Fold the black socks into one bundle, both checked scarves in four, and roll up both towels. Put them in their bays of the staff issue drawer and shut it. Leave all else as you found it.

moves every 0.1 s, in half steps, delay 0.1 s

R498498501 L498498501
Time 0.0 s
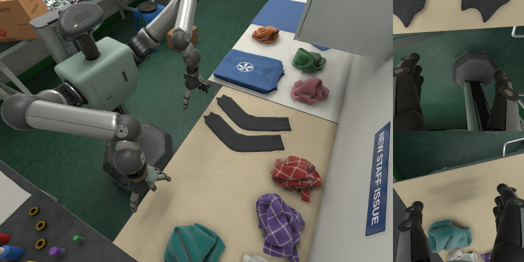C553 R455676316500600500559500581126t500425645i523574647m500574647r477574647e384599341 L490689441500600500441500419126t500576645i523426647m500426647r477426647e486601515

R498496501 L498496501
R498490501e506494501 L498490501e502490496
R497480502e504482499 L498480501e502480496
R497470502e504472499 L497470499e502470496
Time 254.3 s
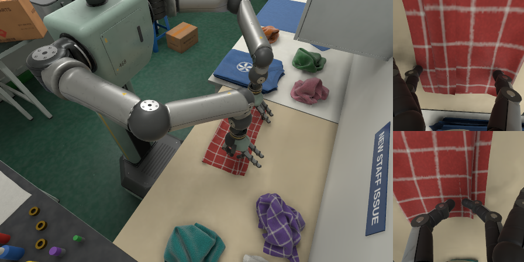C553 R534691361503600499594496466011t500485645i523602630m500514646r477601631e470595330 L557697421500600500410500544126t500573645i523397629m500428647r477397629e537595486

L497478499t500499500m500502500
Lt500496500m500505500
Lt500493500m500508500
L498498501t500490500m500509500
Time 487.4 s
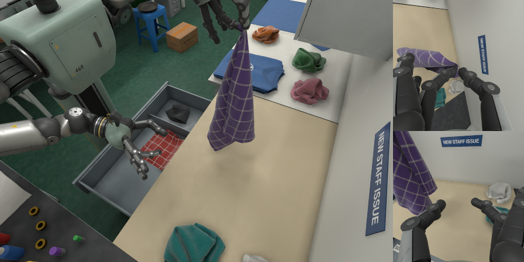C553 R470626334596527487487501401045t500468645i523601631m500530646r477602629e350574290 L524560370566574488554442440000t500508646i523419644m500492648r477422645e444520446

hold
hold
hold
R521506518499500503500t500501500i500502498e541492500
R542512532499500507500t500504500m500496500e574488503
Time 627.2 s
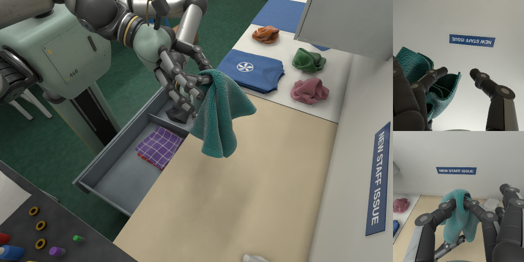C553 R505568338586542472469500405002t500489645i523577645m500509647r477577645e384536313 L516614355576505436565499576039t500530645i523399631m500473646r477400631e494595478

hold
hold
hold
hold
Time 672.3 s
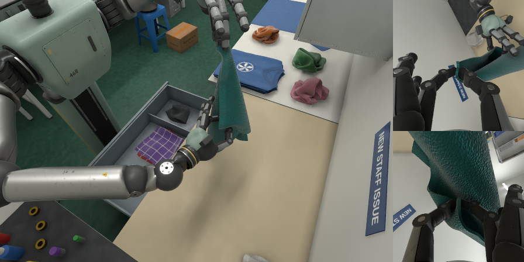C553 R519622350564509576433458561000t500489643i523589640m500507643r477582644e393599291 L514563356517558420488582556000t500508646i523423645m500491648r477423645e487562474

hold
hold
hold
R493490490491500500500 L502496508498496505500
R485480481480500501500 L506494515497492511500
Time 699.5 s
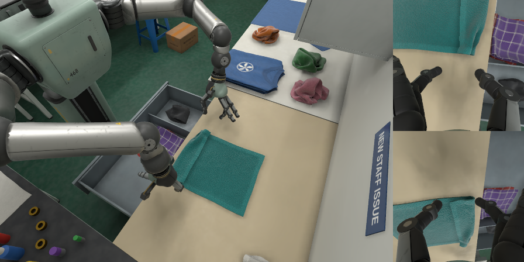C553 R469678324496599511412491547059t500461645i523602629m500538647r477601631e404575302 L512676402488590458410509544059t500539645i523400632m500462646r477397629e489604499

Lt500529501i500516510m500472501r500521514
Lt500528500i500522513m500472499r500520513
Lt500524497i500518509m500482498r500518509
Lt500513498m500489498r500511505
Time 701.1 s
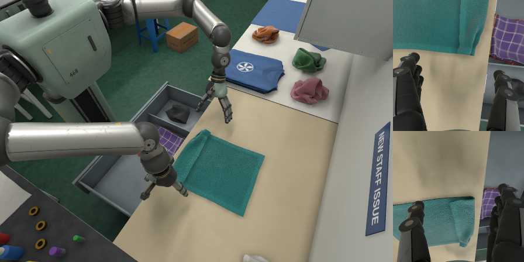C553 R469678324496599512412491547126t500425646i523575647m500573647r477573649e404575302 L512676402488590458410509544126t500575645i523426647m500426647r477426647e489604499

R498498501499500498500t500505499i500494500m500495500r500496498 L496496500504514498500t500495500i500505500m500505500r500506500e509486479
Rt500509499i500491500m500492500r500492498 L496494500506528494500t500492500i500508500m500508500r500508500
R496498502t500510499i500490500m500490500r500492498 L495494498508534494500t500490500i500510500m500510500r500510500
R497498504t500510500i500490500m500490500r500492499 L495496498508536494500t500490500i500510500m500510500r500510500e513478457
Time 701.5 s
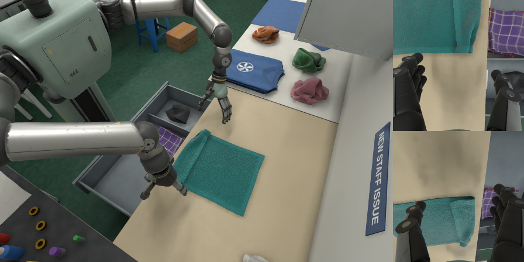C553 R469678324497599511412492547118t500431645i523567647m500567647r477566648e404575301 L512675402485592463418509556118t500569646i523433647m500433647r477433647e490602496

R498496505499500498500t500508500i500490500m500490500r500491500 L495496498508536494500t500492500i500511500m500511500r500511500e511464458
Rt500507500i500497500m500496500r500496500 L495494498509536491500t500493499i500510499m500510499r500510499e511460458
R496498505t500506500i500496500m500496500r500496500 L495494498509534491500t500494499i500504499m500503499r500504499e510464459
R498496505497500499500t500503500i500497500m500497500r500496500 L494494497508534494500t500494499i500504500m500503500r500503500e507458458
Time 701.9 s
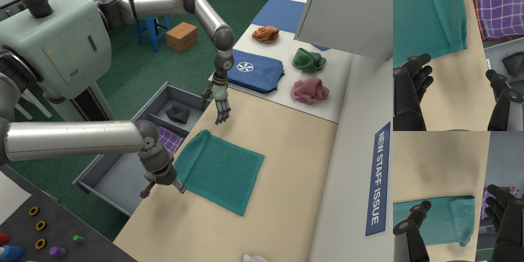C553 R469678325498599511412493547099t500441645i523557647m500557647r477558647e404574301 L511675402482595474436509577096t500559645i523446647m500446647r477446647e492595488

R498500505t500500499 L494498497508534494500t500501500m500502500r500502500
R498498505t500501500 L495498498510534493500t500493502i500508501m500508501r500508501
R500496504t500501500r500499500 L494496497508536494500t500501500i500501500m500501500r500501500
R498498505499500498500t500507501i500496500m500496500r500497500 L494496497508534494500t500497499i500499500
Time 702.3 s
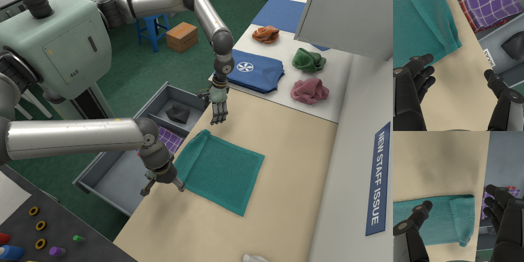C553 R470677326498600509412494547094t500442645i523555647m500555647r477555647e404574302 L510675402482597484459507591088t500556646i523450647m500450647r477450647e493588480

R498500505t500502500i500499500m500499500r500500499 L492498498510534493500t500499499
R499498507t500504500i500499500m500498500r500498500 L494498497507536492500
R499498507t500499499i500501500m500501500r500501500 L494496497507534492500
R499498507499500498500 L494498497508534494500
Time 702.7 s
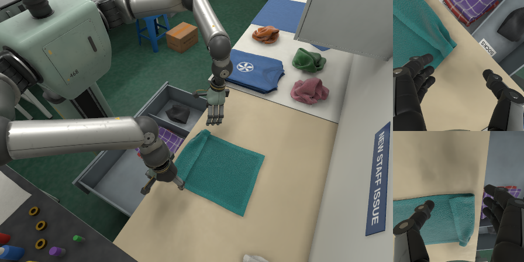C553 R470677327499600509412495547089t500446646i523553647m500553647r477553647e404574302 L509674401484599494485503599088t500554645i523448647m500448647r477449647e493585472

R499500507 L493498495503534494500
R498498505497502499500m500501500 L494498497500534496500e498486483
R499498507t500499500 L492500498498534496500
R500498509499500498500 L492500498498534496500
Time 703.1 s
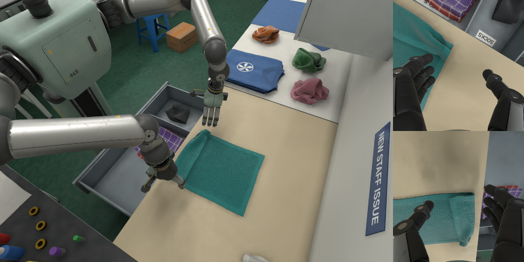C553 R470677328499600508412496548091t500445645i523553647m500553647r477554647e404574302 L509674400488599500511501599088t500554645i523448647m500448647r477448647e493582467

R500500509 L494500497497534495500
R500500509499500498500 L494500494497534495500
R500500509 L493502495498534496500
R500498509499500498500 L492502493498534496500
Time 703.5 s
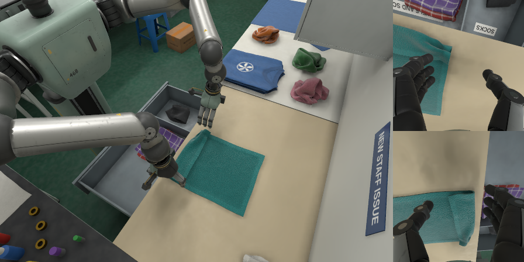C553 R471678330500600507412497547092t500444645i523553647m500554647r477554647e405574303 L507675399492600501536502593088t500554645i523448647m500448647r477448647e493581466

R502498508 L492500493497534495500
R503498510497500499500 L492500493497534495500
R501500511496500497500 L493502495497534495500
R501500511 L492502493498534496500e497490490
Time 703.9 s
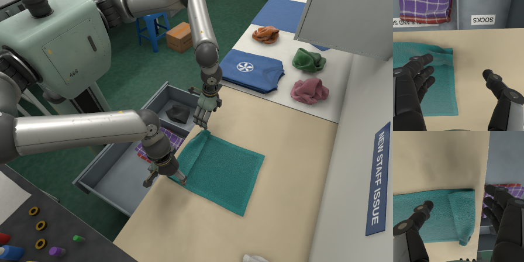C553 R471678332501600506412498547092t500444645i523553647m500554647r477554647e406574304 L506676397495600501559502581088t500554645i523448647m500448647r477448647e492580465

R501500511 L492502493498534496500
R501500511499500498500 L491502491498534496500
R500500509 L492504493497534495500
R501500511499500498500 L492504493497534495500
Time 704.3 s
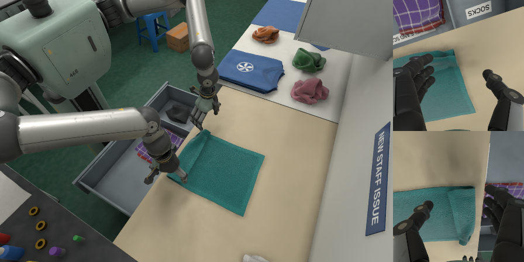C553 R472678334502600505412500547092t500444645i523553647m500554647r477554647e407574304 L505676395498600500578501563088t500554645i523448647m500448647r477448647e492578463

R501500511 L492502493499532498500
R501500511497500499500 L491502491500534500500
R501502511 L492502489499532498500
R502502512 L492504489499532498500
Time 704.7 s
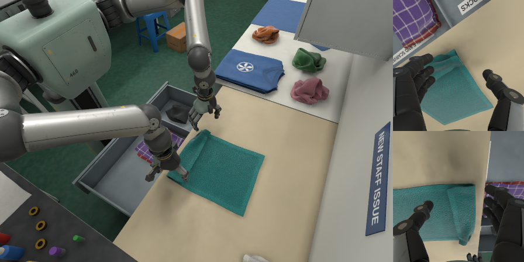C553 R473679336503600504412501548092t500444645i523553647m500554647r477554647e408575305 L503677393500600500591500541088t500554645i523448647m500448647r477448647e491577462

R504502512499500498500 L491504491500532500500e497494486
R504502512 L490504490498532501500e496494484
R503504514499500498500 L489504488498532501500
R503504514 L490506490500534500500
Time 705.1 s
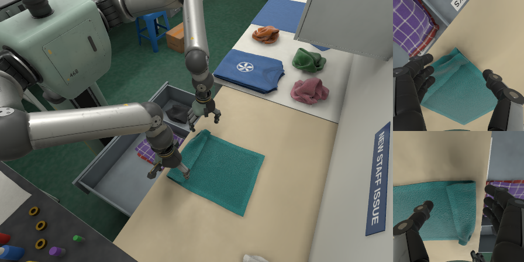C553 R474680339504600503412502548092t500444645i523553647m500554647r477554647e410575306 L502679391500600499598500517088t500554645i523448647m500448647r477448647e491576459

R503504514 L490508490500534500500
R502504512499500498500 L489508488500532500500
R503506514 L489508488500532500500
R503506514497500499500 L489508488497532499500
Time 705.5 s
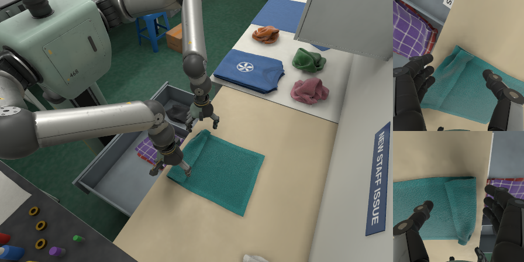C553 R475681342505600503412503547092t500444645i523553647m500554647r477554647e411576308 L500681388500600499600500492088t500554645i523448647m500448647r477448647e490576456

R503508514 L489510488497532499500
R502508517 L489512488500532500500
R503512519499500498500 L488514486499528498500
R503518519 L488518486497524495500
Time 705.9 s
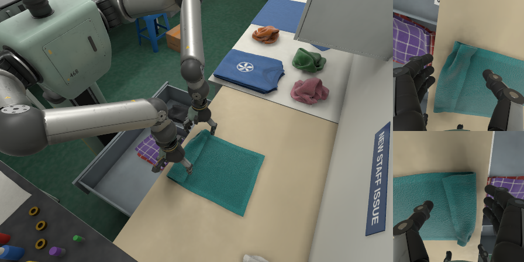C553 R476683345505600501412504547092t500444645i523553647m500554647r477554647e414577310 L498683385500600498595499468088t500554645i523448647m500448647r477448647e490576453

R503526519497500499500 L488522486497522495500
R504526520 L488522486495520496500e498508483
R503516514 L492514493496512497500
R498504505 L495504498499504498500
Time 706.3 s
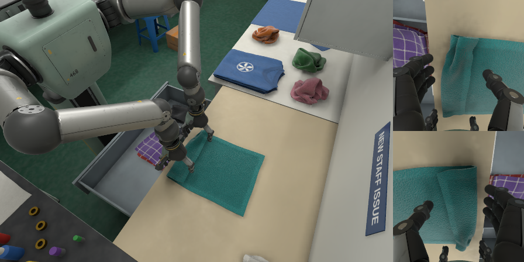C553 R477689349505600500412505547092t500444645i523553647m500554647r477554647e417581313 L496688382503600495588495454088t500554645i523448647m500448647r477448647e489577450

hold
hold
R498504501t500502500i500499500m500499500r500499500 L498504501t500497500i500501500m500502500r500502500
R498510501i500501500m500499500 L499510503i500500499m500501500r500501500
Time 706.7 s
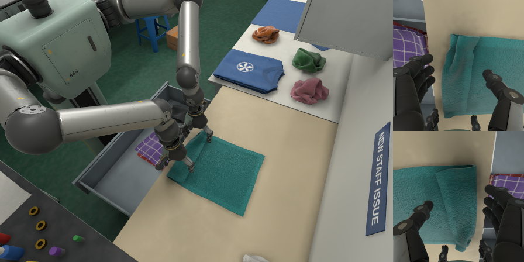C553 R477689349505600500412505547092t500444645i523553647m500554647r477554647e418581313 L495689382503600495588495453088t500554645i523448647m500448647r477448647e489578449

R498514501t500507500i500498500m500497500r500497500 L498514501t500493500i500502500m500503500r500503500
R498514501t500502500m500498500r500498500 L498512501t500499500i500501500m500501500r500502500
R498514501t500504500m500498500r500498500 L496512502t500499500i500502500m500501500
R498512501t500498500i500500499m500500499 L496512502t500494500i500505500m500504500r500504500
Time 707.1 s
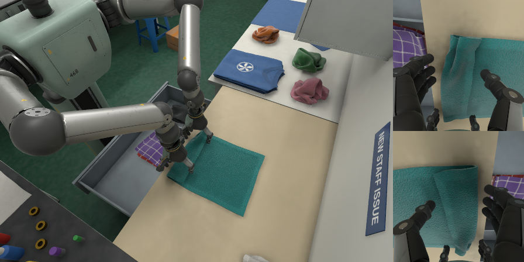C553 R477692349505600500412505547086t500448645i523552647m500552647r477552647e418583313 L495692382503600495588495453082t500550645i523450647m500450647r477451646e489579449

R498510501t500501500i500499500m500499500r500499500 L496512502501500502500t500502500i500501500m500501500r500501500
R497512499t500498500m500501500r500501500 L498512501t500496500i500503500m500503500r500503500
R497512499501500502500t500499500r500501500 L498512501t500502500i500499500m500499500r500499500
R498512501e506504506 L496512502
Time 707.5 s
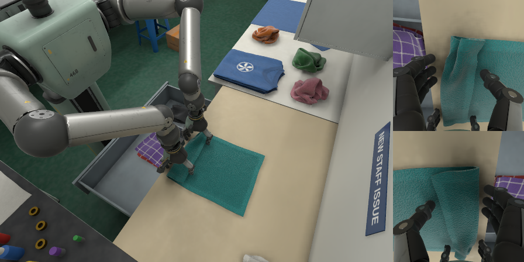C553 R477695349505600500412505547086t500448645i523551647m500551647r477551647e419585314 L495695382502600496588496453078t500548645i523452646m500452647r477453646e490582448

R498508501 Lm500499500
Ri500501500 L498500501
hold
hold
R496498502t500501500i500499500m500498500r500499500 L496498502t500499500i500502500m500502500r500501500
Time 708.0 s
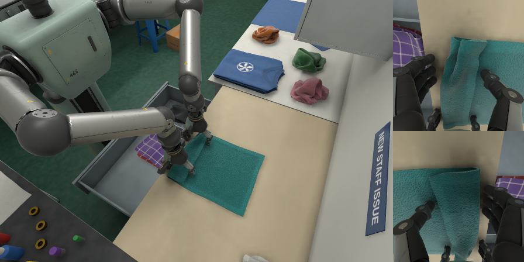C553 R477697349504600501412504547087t500447645i523551647m500552647r477552647e419585314 L495696382502600496588496453080t500550645i523452647m500452647r477452646e490583448

R495498503t500503500m500499500 L495498503t500496500r500502500
R493498504t500511500i500495500m500495500r500495500 L495498503t500499500m500501500
R493498504499500498500t500516499i500492500m500492500r500492500 L495498503t500496500i500504500m500504500r500504500
R495498503t500522498i500489500m500488500r500488500 L495498503499500498500i500504500m500504500r500504500
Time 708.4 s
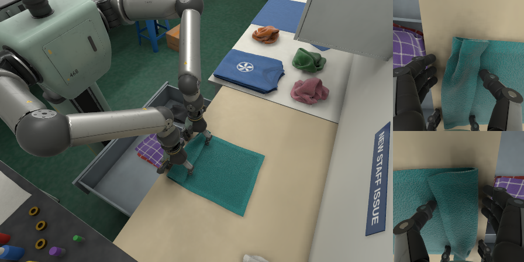C553 R476697349504600501412504547079t500453645i523549647m500549647r477549647e419585314 L494696382502600496588496453077t500548645i523453646m500453647r477453646e490583448

R495498503t500519498i500489500m500489500r500489500 L495498503i500505500m500505500r500505500
Rt500519497i500486499m500486499r500486499 Lt500498500m500504500
R495498503t500512498i500489499m500489499r500489499 L495498503t500498500i500504500m500505500r500504500
R495498503t500502499i500495499m500495499r500495499 Lt500496500
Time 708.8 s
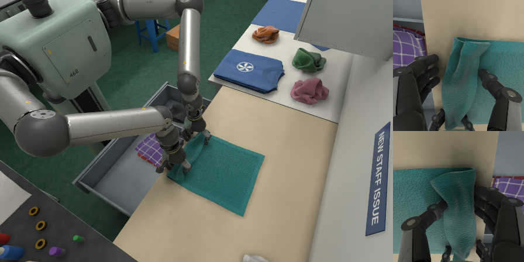C553 R476697350505600500412504547043t500474643i523535646m500535646r477535646e419585314 L494696383503600495588495453070t500545645i523458646m500458647r477458646e490583449

R493498504t500494501i500499500m500499500r500499500 L495498503t500496500i500504500m500504500r500504500
R493498504499500498500t500486503i500505501m500505501r500505501 L495498503t500495500
Rt500492503i500500501m500500501r500500501 L495498503t500495500i500504500m500504500r500504500
R495498503t500492501i500503500m500503500r500503500 L495498503499500498500t500495500
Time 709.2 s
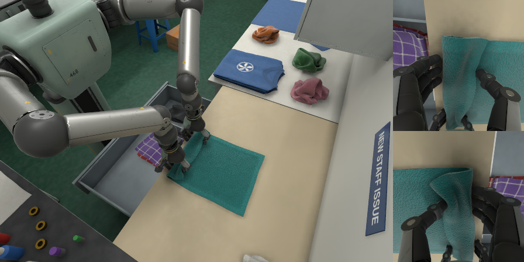C553 R475697350506600500412505547047t500469644i523533646m500533646r477534646e418585313 L493696383503600495588495453062t500541645i523462647m500462647r477462646e490582449

R495500503t500497500i500501500m500501500r500501500 L495500503t500494499i500504500m500504500r500504500
R495500503t500496500i500503500m500503500r500502500 L495500503t500484497i500509499m500509499r500509499
R495498503t500499500i500499500m500500501r500499500 L495498503t500475494i500514498m500514498r500514498
R492498502i500499500m500499500r500499500 L495498503t500477494i500514498m500514498r500514498
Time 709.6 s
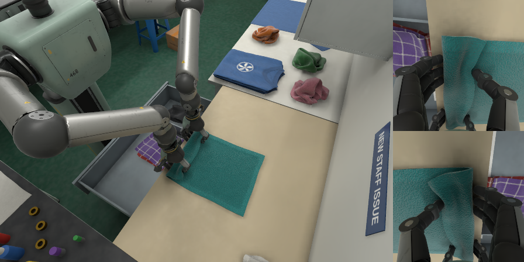C553 R474697351506600500412505547053t500464645i523535647m500535646r477535647e418585313 L492696384504600495588494453045t500531644i523468646m500469646r477468646e490582449

R492498502499500498500t500502500i500498500r500498500 L495498503499500498500t500485496i500511498m500511498r500511498
R495498503t500503500 L495498503t500495500i500507500m500507500r500507500
R496498505t500509498i500496499m500496499r500496499 L495498503t500502503m500503501
Rt500514497i500493499m500493499r500493499 Lt500504503i500501501
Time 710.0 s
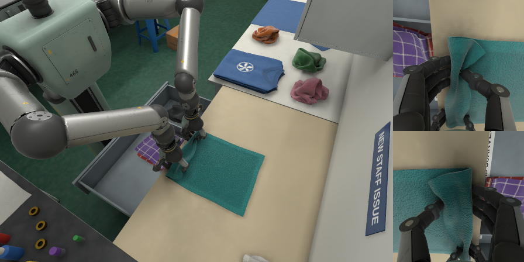C553 R473697351506600499412506547051t500465645i523533647m500534646r477533647e418585313 L491696384504600495588494453015t500514640i523481645m500481645r477481645e490582450

Ri500493499m500493499r500493499 Lt500504503r500501501
Rt500506499m500495500 Lt500503502i500500501r500500501
Ri500497500m500497500r500497500 Lt500503502
Rt500499501
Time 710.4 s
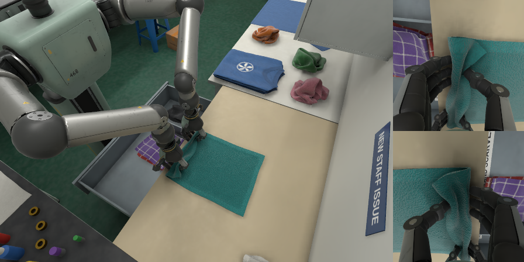C553 R473697351506600499412506547032t500477642i523526646m500527646r477526646e418585313 L491696384504600495588494453020t500519644i523481646m500481646r477482646e490582450

Lm500501501
hold
Rt500499502m500500501r500500501
Rt500504500i500497500m500497500r500497500 Lt500495498i500503499m500503499r500503499
R496498500t500513497i500493499m500492499r500492499 Lt500487495i500507498m500507497r500507498
Rt500522492i500487498m500487497r500487497 L496498502t500479491i500511497m500512496r500511497
R496498502t500520492i500488497m500488497r500488497 Lt500481491i500511497m500511496r500511497
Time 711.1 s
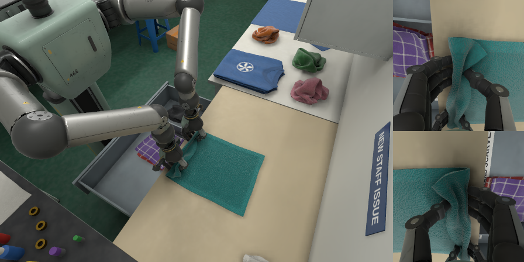C553 R473697351506600500412506547027t500479643i523523646m500523646r477523646e418585313 L491696384504600495588494453015t500517643i523484645m500484646r477484645e490582450

R496498502t500516493i500489497m500489497r500489497 Lt500485493i500509497m500510497r500509497
R496498502t500511496i500491498m500490498r500492498 L496498502i500507498m500511497r500507498
R496498502m500489498r500493499 Lt500487494
R495498503t500510496i500493499 Lt500487494i500505499
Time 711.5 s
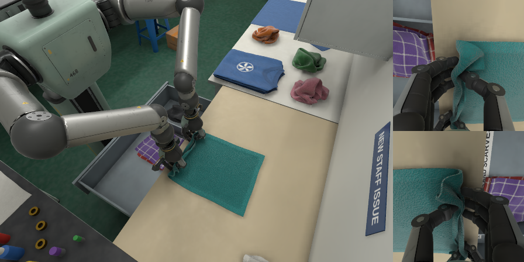C553 R472697352506600500412506547007t500492639i523512644m500517645r477512643e418585312 L491696384504600495588494453005t500509641i523492643m500487645r477493643e490582450

Rt500512495i500493498m500488497r500494499 L497498504t500486494m500512497r500505499
R496498500i500493498m500488496r500493498 Lt500486493i500506498
R496498500t500513494m500487496 Lt500485493m500513496
R496498500i500493498 L496500502i500507498r500506498
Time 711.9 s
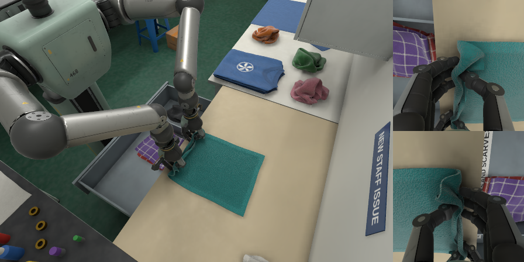C553 R472696352506600500412506547006t500492641i523510644m500516646r477510644e418585312 L490696384504600495588494453005t500509642i523493644m500487646r477493644e490582450

R496498500t500514494r500493498 Lt500484492m500513495
Ri500492497m500487496 L496498502501500502500
R496498502t500514493m500486496 L496498502m500514495
R495498503t500515493i500492497r500492497 L497498504r500506497
